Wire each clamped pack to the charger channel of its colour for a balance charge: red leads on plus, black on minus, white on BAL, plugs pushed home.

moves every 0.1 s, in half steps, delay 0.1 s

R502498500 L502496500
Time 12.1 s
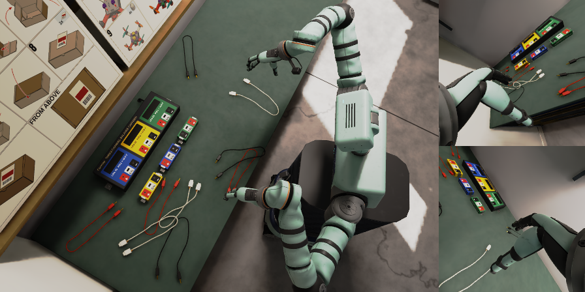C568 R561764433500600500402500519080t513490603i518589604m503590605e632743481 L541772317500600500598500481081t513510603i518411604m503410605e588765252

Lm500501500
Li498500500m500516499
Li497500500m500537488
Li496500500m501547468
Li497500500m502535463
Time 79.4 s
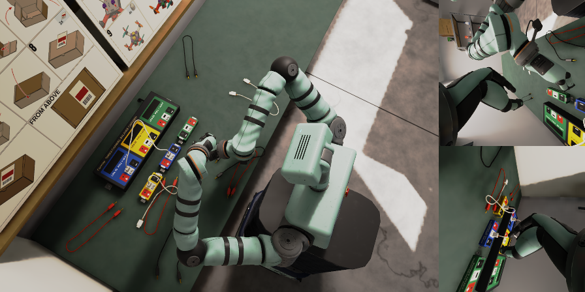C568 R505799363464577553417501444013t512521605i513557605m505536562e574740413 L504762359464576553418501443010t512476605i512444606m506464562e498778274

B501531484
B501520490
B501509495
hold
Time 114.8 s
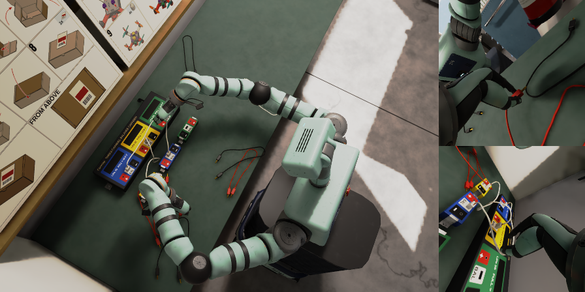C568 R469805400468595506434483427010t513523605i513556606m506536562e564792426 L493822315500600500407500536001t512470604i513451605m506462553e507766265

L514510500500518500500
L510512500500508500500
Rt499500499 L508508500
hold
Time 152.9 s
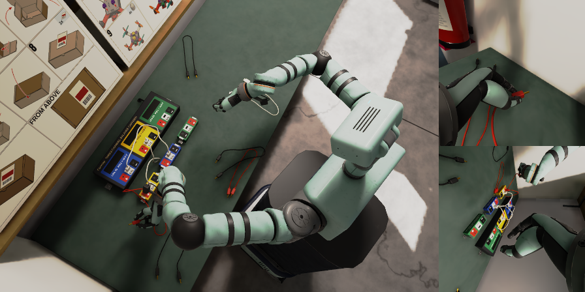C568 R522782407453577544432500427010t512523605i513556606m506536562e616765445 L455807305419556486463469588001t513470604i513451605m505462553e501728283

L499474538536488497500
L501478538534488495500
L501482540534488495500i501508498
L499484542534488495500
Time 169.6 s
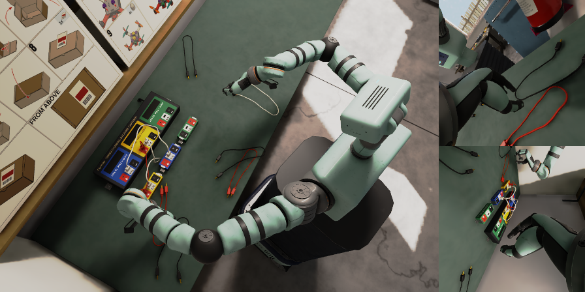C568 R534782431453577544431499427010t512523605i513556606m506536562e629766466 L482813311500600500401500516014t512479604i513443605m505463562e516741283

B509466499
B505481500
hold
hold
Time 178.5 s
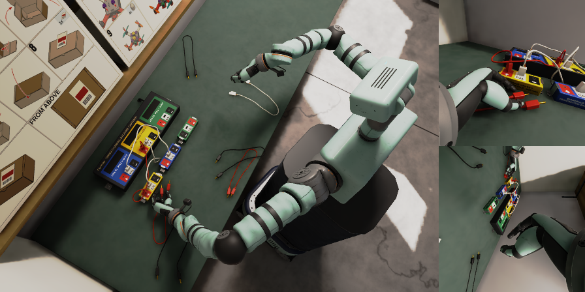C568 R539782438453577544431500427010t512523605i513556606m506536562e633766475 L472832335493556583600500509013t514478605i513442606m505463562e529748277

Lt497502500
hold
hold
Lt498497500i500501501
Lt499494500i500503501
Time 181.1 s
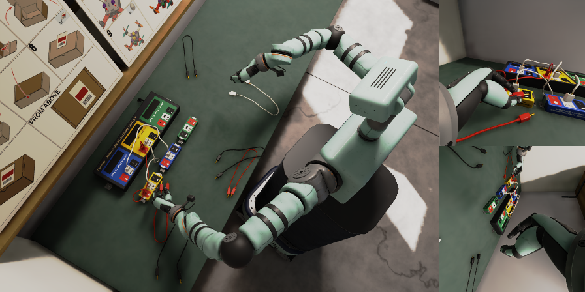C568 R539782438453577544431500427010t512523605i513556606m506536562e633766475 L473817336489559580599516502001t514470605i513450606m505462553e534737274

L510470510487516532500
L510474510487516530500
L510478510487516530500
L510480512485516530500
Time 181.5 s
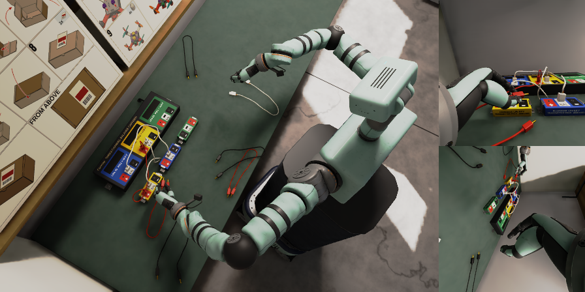C568 R538782438453577544431500427010t512523605i513556606m506536562e633766475 L474812338484564575592538487001t514470605i513450606m506462553e535735273

L510482514485518530500
L510484516485518530500
L510486516485518528500
L508488516483518528500
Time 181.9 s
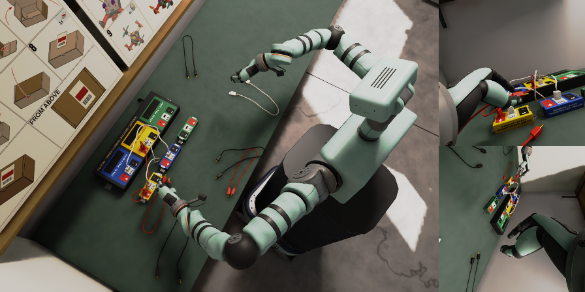C568 R539782438453577544431500427010t512523605i513556606m506536562e633766475 L476809341478568569578555470001t514470605i513450606m506462553e535735273

L508490516483518528500
L508490516483520526500
L506490518483520526500
L506492518481520526500
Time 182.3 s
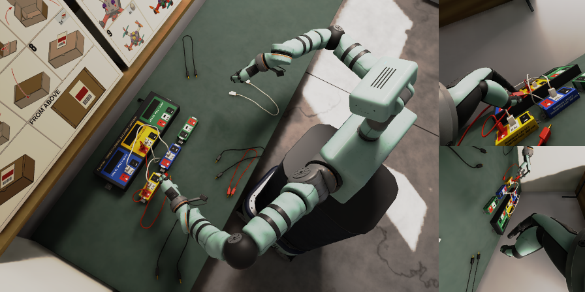C568 R539782438453577544431500427010t512523605i513556606m506536562e633766475 L477807344474572564562564454001t514470605i513450606m506462553e535735273

L506492518481520526500
L506492518481520524500
L506494518481520524500
L506496518479520524500
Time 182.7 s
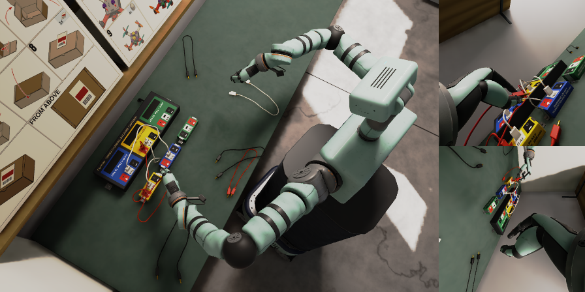C568 R538782438453577544431500427010t512523605i513556606m506536562e633766475 L477807349468575557538566435001t514470605i513450606m506462553e534735274

L504494520479520524500
L504494520479520522500
L504496518477520521500
L502498518477522521500
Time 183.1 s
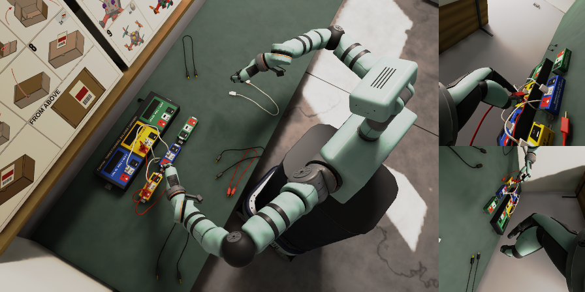C568 R538782438453577544431500427010t512523605i513556606m506536562e633766475 L477807353463578550516559420001t514470605i513450606m506462553e533736275

L502498520478522519500
L502498520478522517500
L502498520478522517500
L502498520478522519500
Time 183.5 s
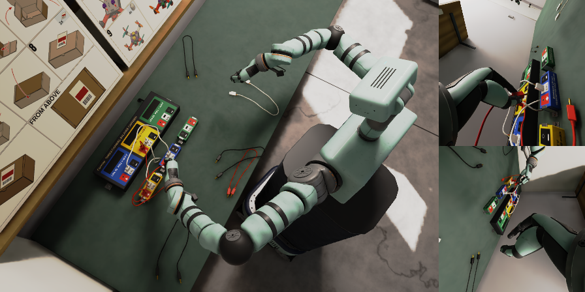C568 R538782438453577544431500427010t512523605i513556606m506536562e633765475 L477807356460580544496546411001t514470605i513450606m506462553e532736276

L500500520476522519500
L500502518476522517500
L500504516476522515500
L500508516474522515500e479498530
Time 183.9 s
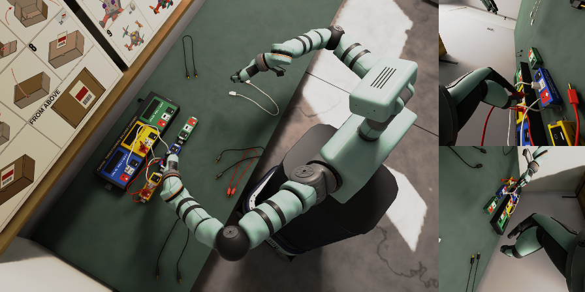C568 R539782438453577544431500427010t512523605i513556606m506536562e633765475 L476808361455582536473525407001t514470605i513450606m506462553e529737280

L498510516474522515500i502510496e479496532
L498510514478520513500t501488497i502512496e481498530
L498512510482516510500t501490497i502510497
L500518508488512506500t500491497i501509497
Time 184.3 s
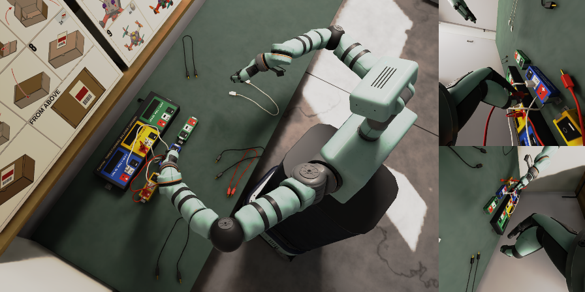C568 R539782438454577544431500427010t512523605i513556606m506536562e633765475 L474811364451583528456505410001t514470605i513451606m506462553e525737286

L500524506494506504500
L502518502
hold
hold
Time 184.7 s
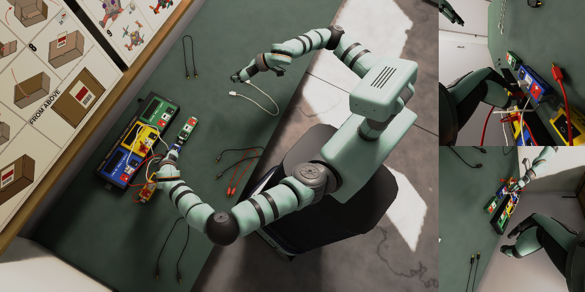C568 R538782438454577544431500427010t512523605i513556606m506536562e633765475 L474816365451583527453500412002t513471605i513451606m506462553e523738288

hold
hold
L504502500
L504508498502500500500
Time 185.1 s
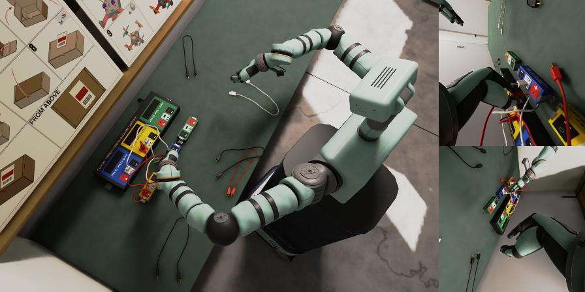C568 R539782438453577544431500427010t512523605i513556606m506536562e633765475 L474817365451583527453500412002t513471605i513451606m506462553e523739288

L504510498
L504508498
L504504500
L504504500
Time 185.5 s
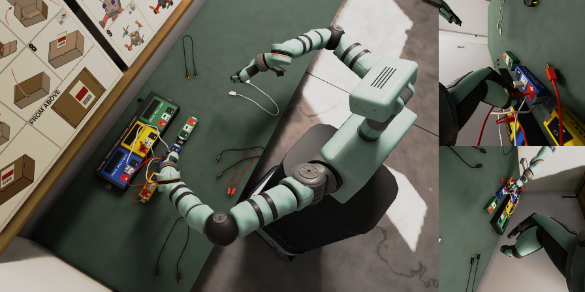C568 R538782438453577544431500427010t512523605i513556606m506536562e633765475 L474819365451582528453501412002t513471605i513451606m506462553e523740288

L502504500
L502504500
hold
hold
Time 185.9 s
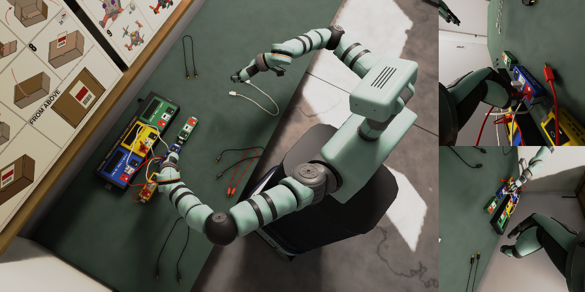C568 R539782438453577544431500427010t512523605i513556606m506536562e633765475 L474820365451582528453501412002t513470605i513451606m506462553e523741288

hold
hold
hold
L502498502
hold
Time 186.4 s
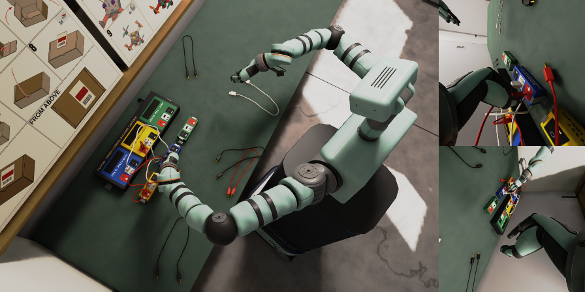C568 R539782438453577544431500427010t512523605i513556606m506536562e633765475 L474820365451582528453501412002t513470605i513451606m506462553e523741289

hold
L504498500
hold
Lt502490497
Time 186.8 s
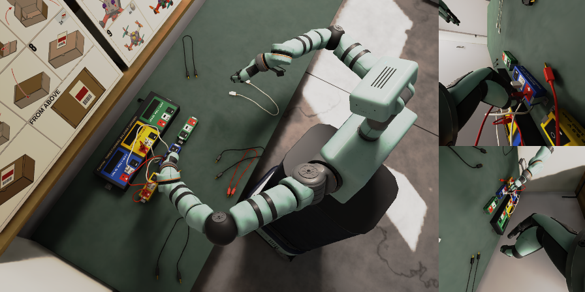C568 R539782438453577544431500427010t512523605i513556606m506536562e633765475 L474821365451582528453501412002t513470605i513451605m506462553e523741289

Lt502491497
L502498500502500500500
L502498498504500500500t502489497i502510497
L500500498504500500500t502488496i502512496
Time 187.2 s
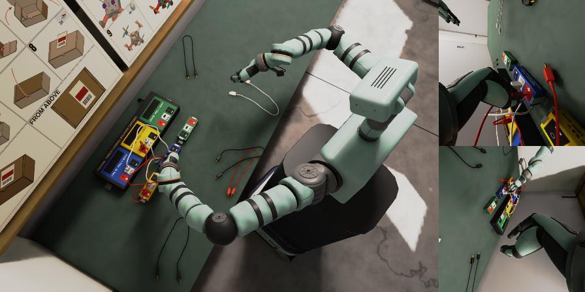C568 R539782438453577544431500427010t512523605i513556606m506536562e633765475 L474821365451582528453502412002t513471605i513451605m506462553e523742288

L500504498504498500500t501486495i502513495
L500508498504496500500t501486495i502515494
L500510498502494498500t502484495i503516494
L500510498502494498500
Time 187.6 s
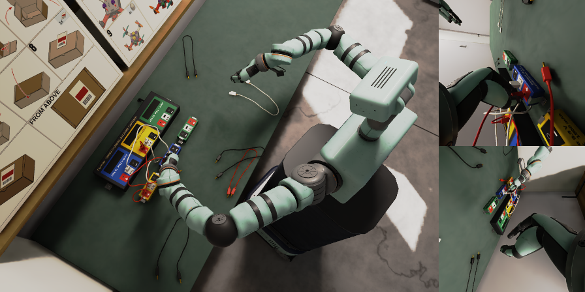C568 R539782438453577544431500427010t512523605i513556606m506536562e633765475 L474822364450582530455505411001t513470604i513451605m506462553e523744288

L500512498504494498500
L498514496504492498500
L498514496504492498500
L498514496502494498500
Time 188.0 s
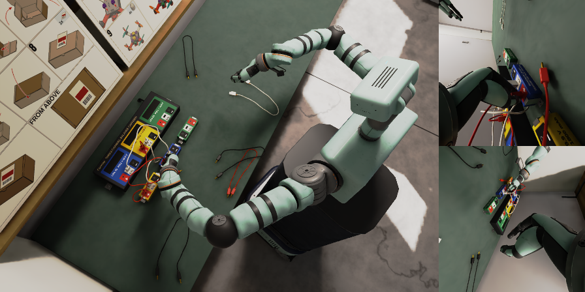C568 R539782438453577544431500427010t512523605i513556606m506536562e633765475 L474823364450581530459509409000t512468604i514450606m505462553e523746287

L496514496t505487495
Lt503486494
hold
hold
L500506498500500500500t502491497i501512496
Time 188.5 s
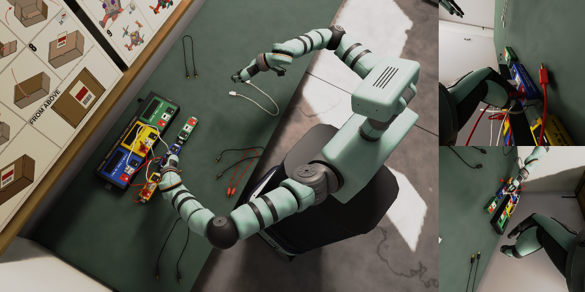C568 R539782438453577544431500427010t512523605i513556606m506536562e633766475 L474824364450581530461510408000t510467604i514449606m506462553e523746287

L502500500t501498500i500503500
L502500500t500501500i500499500
L502498500t501501500i501499500
L508490498t501502500i501498499
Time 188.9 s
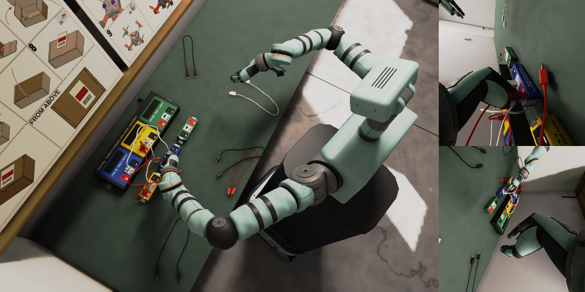C568 R538782438454577544431500427010t512523605i513556606m506536562e632765475 L474824364451582530461510408002t510469604i513447606m506462553e523746286

L514480494t501502500i500498500
L518468490t500503500i499497500
L520458488t500503500i499498500m500501502
L520452488t501503500i500500499m500502504
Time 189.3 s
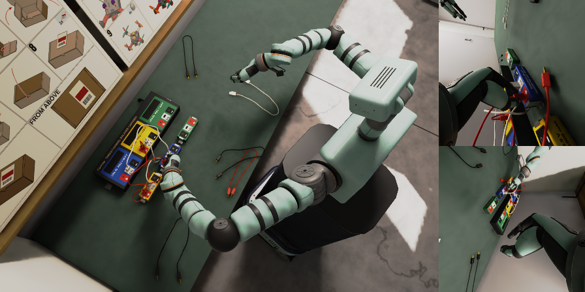C568 R538782438453577544431500427010t512523605i513556606m506536562e633765475 L477819363450581530461510408006t511472604i513445606m506462553e526741283

L520450490t502502500m500501503
L514466494i500501500m500500506
hold
hold
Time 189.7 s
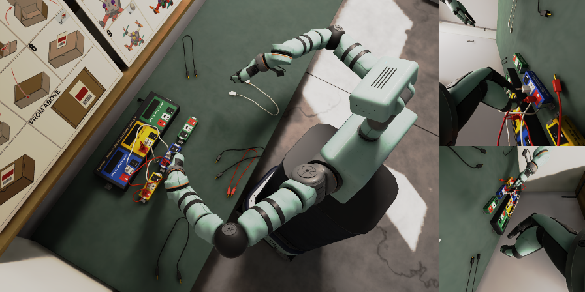C568 R539782438453577544431500427010t512523605i513556606m506536562e633765475 L480811361450581530461510408007t512474604i513445606m506464559e529736280

Lm500500502
L504494502t500504500i499498499m500500502
L512482512496506502500t500507500i499494499
L517474522492510504500i500495500
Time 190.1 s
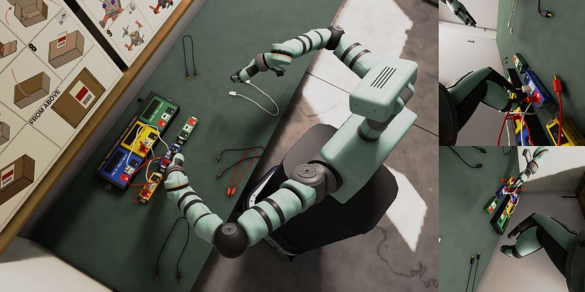C568 R538782438454577544431500427010t512523605i513556606m506536562e633765475 L480811361451582530461509409010t512476604i513445605m506463562e529735281

L519484528490512504500
L517500530490512504500
L513514524492508502500
L510520516494506502500
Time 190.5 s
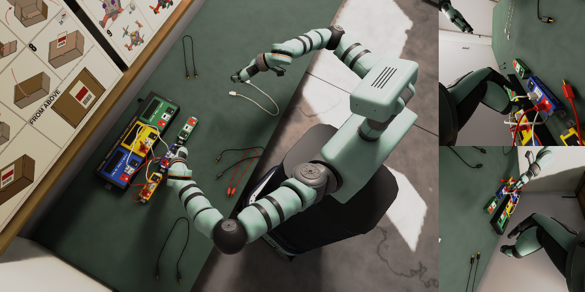C568 R539782438453577544431500427010t512523605i513556606m506536562e633765475 L483810367451582528453502412017t512481604i513440606m506463562e526735284

L506512508
hold
hold
hold
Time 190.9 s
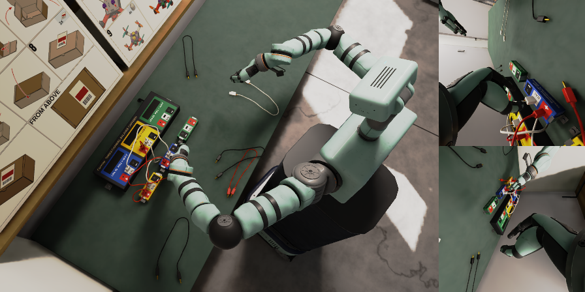C568 R538782438454577544431500427010t512523605i513556606m506536562e633765475 L484812369451583528451500413017t512481604i513440606m506463562e525736286

L494510504t501498501i500503500
L486524510t501497500i500504499
L484528512500500498500t501492499i501509498m500500498
L484526512t500499500i500502500m499500500
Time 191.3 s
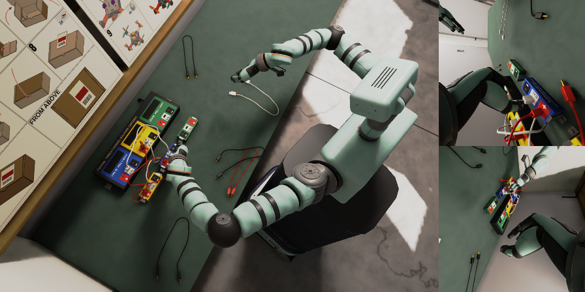C568 R539782438453577544431500427010t512523605i513556606m506536562e633765475 L481816370451583528451500413013t513479604i513443605m506463562e523739289

L488522508t500495499i500505499m500500499
L494518506t499502501i499496501m500500501
L496514506
L496510502
